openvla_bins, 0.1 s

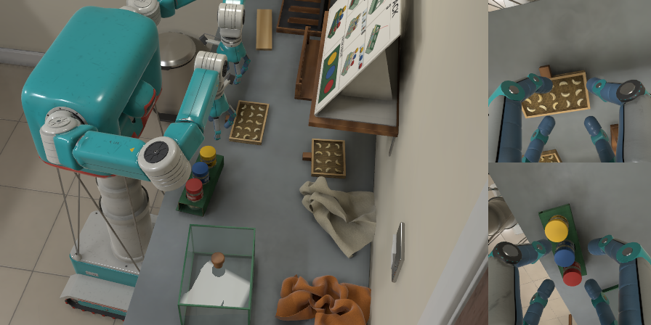R -81 -96 1666, 0 64 77, 25 74 -62, 54, tips 0 -34 123, 34 0 123, 0 34 123, -34 0 123. L -38 -269 1885, -1 64 77, -42 -70 58, 52, tips 0 33 123, 33 0 123, 0 -33 123, -33 0 123. Base. Camera 1419, 0 -64 -76

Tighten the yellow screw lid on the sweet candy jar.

done
